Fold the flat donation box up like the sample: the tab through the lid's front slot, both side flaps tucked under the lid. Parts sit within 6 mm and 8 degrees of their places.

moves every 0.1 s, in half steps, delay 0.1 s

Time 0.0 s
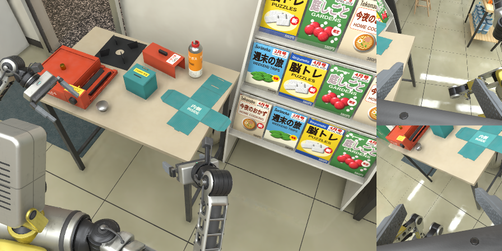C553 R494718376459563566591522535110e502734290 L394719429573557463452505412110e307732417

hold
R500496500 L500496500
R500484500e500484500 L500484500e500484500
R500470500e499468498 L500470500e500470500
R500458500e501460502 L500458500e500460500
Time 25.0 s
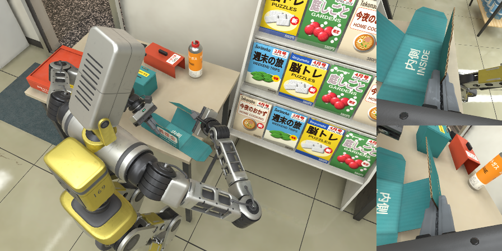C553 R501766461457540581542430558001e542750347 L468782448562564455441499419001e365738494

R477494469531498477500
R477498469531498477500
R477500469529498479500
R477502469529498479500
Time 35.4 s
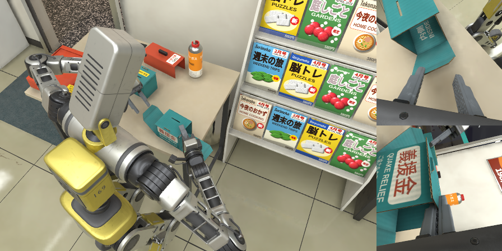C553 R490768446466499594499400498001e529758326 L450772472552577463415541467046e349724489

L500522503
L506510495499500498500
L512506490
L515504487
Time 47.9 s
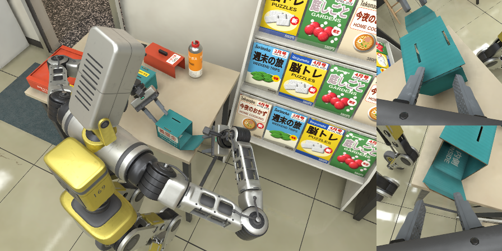C553 R513773426448577537504459591046e544739334 L470769457561566456420548463046e366732496

R495512504
R486508509
R482506512
R479504515
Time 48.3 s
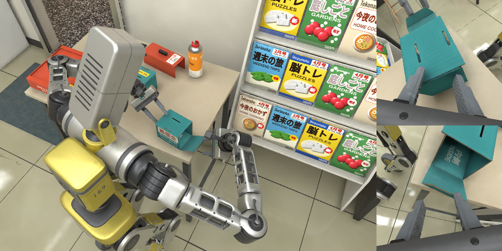C553 R513776427446574539506457590046e543740333 L470769457561567456420548463046e366732496

R479500515500500500500
R480498514503500503500
R479498515506500508500
R477492516506500511500
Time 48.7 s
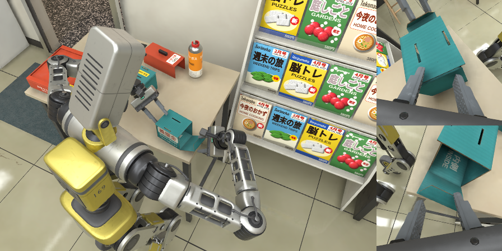C553 R508776430445574540506456590046e543743336 L470769457561566456420548463046e366732496

R474484519505500509500
R471484521504500505500
R471486521
R469490523501500502500
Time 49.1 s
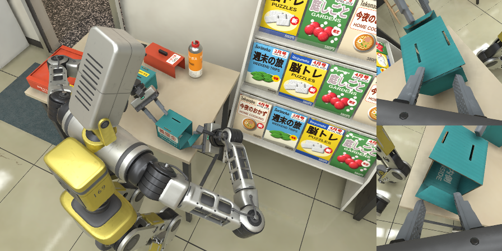C553 R503773434441569543509453588046e543745339 L470769457561567456420548463046e366732496

R471494521501500504500
R479496515
R488498510
R492498506500500500500
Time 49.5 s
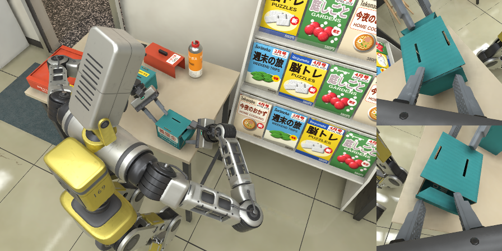C553 R497771438440567543510452587046e543748344 L470769457561567456420548463046e366732496

R494496505
R492492506
R491490508
R489492509
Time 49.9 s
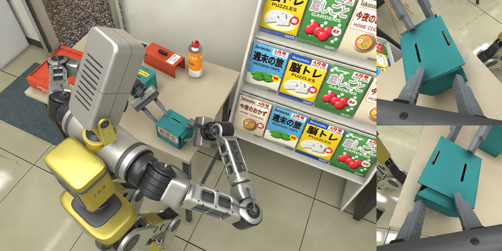C553 R495770439440567543510452587046e543748346 L470769457561567456420548463046e366732496

R489494509
R488498510
R485500510
R484502508
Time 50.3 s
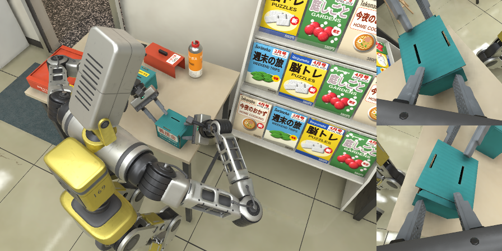C553 R494768441441568544510452587046e543749349 L470769458560567456420548464046e366732496

R485502507
hold
hold
hold
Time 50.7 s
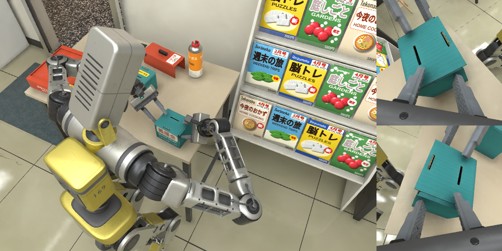C553 R493768442441568544511452587046e543749350 L469769458560567456420548464046e365732496

R495500497
R501498492
R502498496
R498498501
R492498506
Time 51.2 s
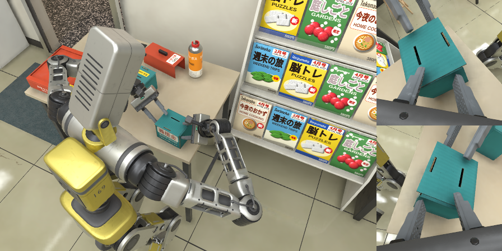C553 R493768441440567544510452587046e543749349 L470769457560567456420548464046e366732496

R488498510
hold
hold
hold
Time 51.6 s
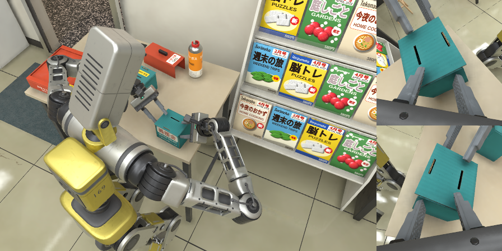C553 R492768442440568543509453588046e543749351 L469769458560567456420548464046e366732496

R507488496 L492492506
R518474488501502502512 L480476514498498501512
R528464480496506501500 L474462519497494505500
R531458477490510503522 L471456521495490509521
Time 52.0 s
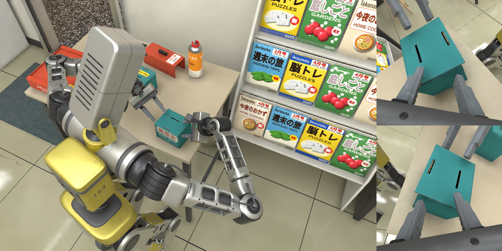C553 R494765441440567544510452587057e543748349 L468767459560567456420548463058e363730495

R533456478484514505500 L472452523490486513500
R532458476481518505521 L472452520487482516521
R531458477479520506500 L474452519488480517500
R526460478481518505500 L477454516488482517500
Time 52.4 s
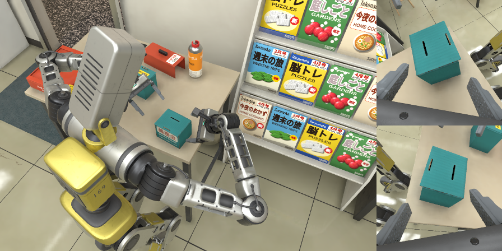C553 R501756436443570542521463590100e546741346 L461757464558570458421537452100e358725494

R515476487488510505500 L486472511493490511500
L495492504498496504500
hold
R500500500500500500500
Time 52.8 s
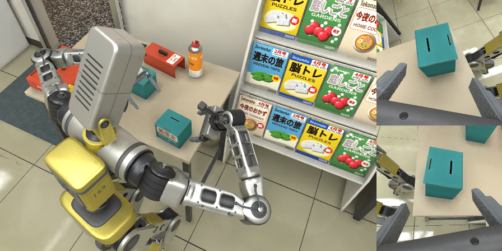C553 R504750433444572540529472591100e547737344 L458750466556572459423528443100e356722493

hold
hold
hold
hold
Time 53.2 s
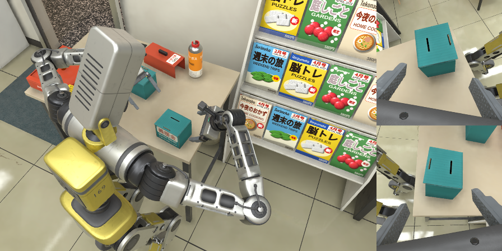C553 R504750433444572540529472591100e547737344 L458750466556572459423528443100e356722493

hold
hold
hold
hold
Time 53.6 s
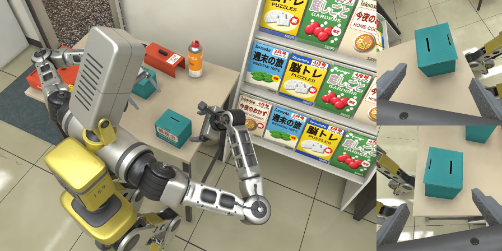C553 R504750433444572540529472591100e547737344 L458751466556572459423528443100e356722493

done
